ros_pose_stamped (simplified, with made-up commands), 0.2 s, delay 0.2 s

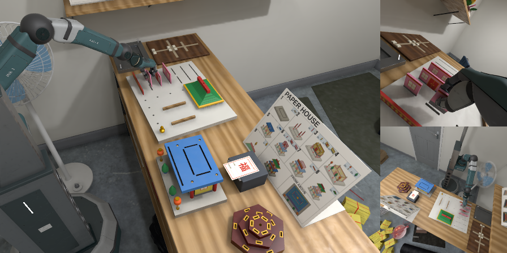R 203 -689 94, 19 -4 -98, -8 -100 3, 3, tips 15 38 125, 24 56 125, 7 55 126. Base. Camera -897 -231 928, 58 -38 -72, -54 -84 1
pose: {position: {x: 0.2034, y: -0.6887, z: 0.0937}, orientation: {x: 0.994, y: -0.037, z: 0.098, w: 0.019}}
gripper: {position: 0.0025}
thumb: {thumb_x: 0.0151, thumb_y: 0.0381, thumb_z: 0.1246}
index: {index_x: 0.0237, index_y: 0.0558, index_z: 0.1254}
middle: {middle_x: 0.0069, middle_y: 0.0554, middle_z: 0.1259}
base: {forward: 0.0000, left: 0.0000, turn_left: 0.000}

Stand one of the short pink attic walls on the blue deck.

pose: {position: {x: 0.1964, y: -0.6807, z: 0.1045}, orientation: {x: 0.998, y: 0.040, z: 0.038, w: 0.010}}
gripper: {position: 0.0000}
thumb: {thumb_x: 0.0155, thumb_y: 0.0400, thumb_z: 0.1248}
index: {index_x: 0.0241, index_y: 0.0553, index_z: 0.1257}
middle: {middle_x: 0.0067, middle_y: 0.0538, middle_z: 0.1252}
